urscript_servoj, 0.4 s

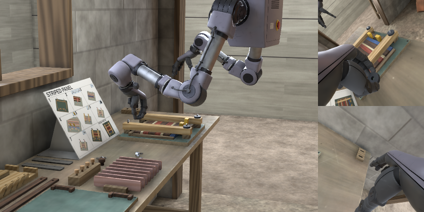R joints 6 20 122 17 -90 10, 480 -340 237, 0 0 -100, 100 0 0, 96, tips 15 -12 123, 26 105 124, 5 106 125, -16 106 122, -40 102 103. L joints 10 19 104 60 -111 -78, 412 263 137, 0 0 -100, 15 99 0, 23, tips 15 -26 124, 22 -64 125, 5 -64 125, -12 -43 56, -28 -40 51. Torso joints 582. Base. Camera -613 2029 597, 46 -87 -20, -88 -47 1
servoj([0.1055, 0.3450, 2.1327, 0.2918, -1.5655, 0.1799]) # right
rq_move(0) # right
set_thumb([0.015, -0.012, 0.123]) # right
set_index([0.026, 0.105, 0.124]) # right
set_middle([0.005, 0.106, 0.125]) # right
set_ring([-0.016, 0.106, 0.122]) # right
set_little([-0.040, 0.102, 0.103]) # right
servoj([0.1831, 0.3273, 1.8161, 1.0554, -1.9386, -1.3561]) # left
rq_move(194) # left
set_thumb([0.015, -0.026, 0.124]) # left
set_index([0.022, -0.064, 0.125]) # left
set_middle([0.005, -0.064, 0.125]) # left
set_ring([-0.012, -0.043, 0.056]) # left
set_little([-0.028, -0.040, 0.051]) # left
set_torso([0.582])
set_base([0.000, 0.000, 0.0000])

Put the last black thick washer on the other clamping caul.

servoj([0.1050, 0.3466, 2.1327, 0.2957, -1.5647, 0.1821]) # right
servoj([0.3674, 0.0687, 1.5885, 0.7406, -1.8358, -1.2821]) # left
rq_move(233) # left
set_thumb([0.017, -0.048, 0.118]) # left
set_index([0.021, -0.055, 0.122]) # left
set_middle([0.005, -0.053, 0.121]) # left
set_little([-0.027, -0.040, 0.051]) # left
set_base([0.000, 0.000, 0.0001])
